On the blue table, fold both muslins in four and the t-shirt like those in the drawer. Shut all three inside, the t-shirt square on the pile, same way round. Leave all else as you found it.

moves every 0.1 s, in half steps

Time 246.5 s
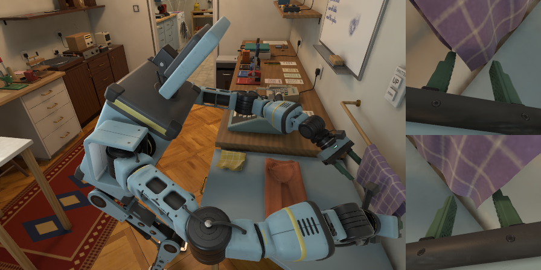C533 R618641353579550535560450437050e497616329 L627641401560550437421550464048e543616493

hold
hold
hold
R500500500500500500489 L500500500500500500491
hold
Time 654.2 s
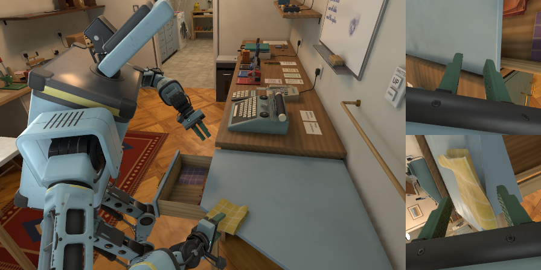C533 R508678381552542574476591465064e436617288 L497652479558574465437567538030e426605564

hold
hold
R500500498500500500460
R500500500500500500460
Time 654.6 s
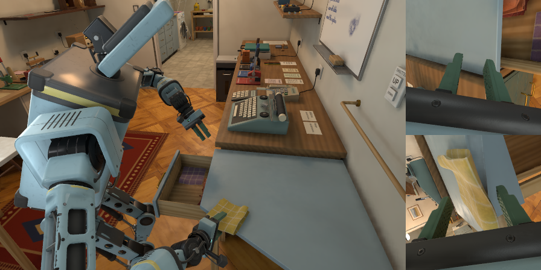C533 R509678382552542574476591465056e437618288 L497652479558574465437567538030e426606564

R500500500500500500460
R500500500500500500460
R500500500500500500473
hold
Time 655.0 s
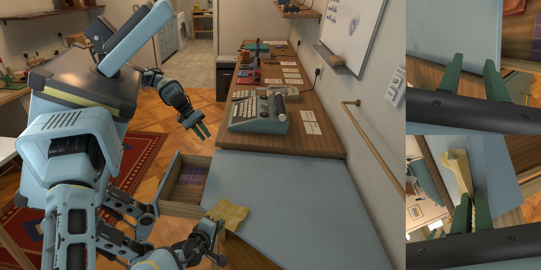C533 R509678382552542574476591465004e437618288 L497652479558574465437567538030e426606564

hold
hold
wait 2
R500488500498500502500
R502476502493500505500
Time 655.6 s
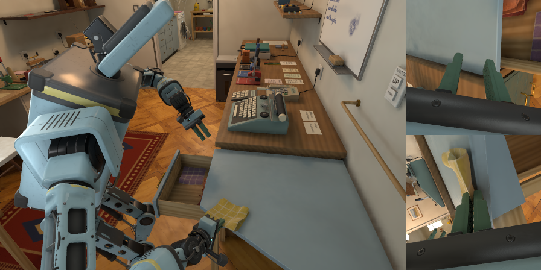C533 R509676382552544574475590464004e438617288 L497652479558574465437567538030e426606564

R502464502489500506500
R502458502487500508500
R502462500484498510500e535444493
R502466498484496512500e527454496
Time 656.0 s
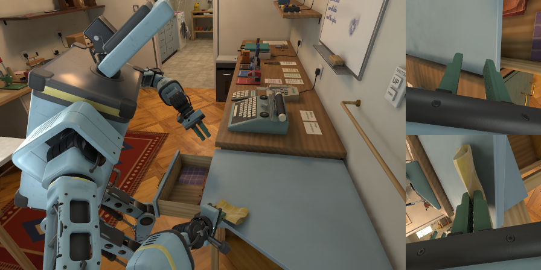C533 R510668382548555569469584455004e445605286 L497652479558574465437567538030e426606564

R502468500484496512500e521462497
R502462500480496511500
R504456501476496515500
R501456504475494517500
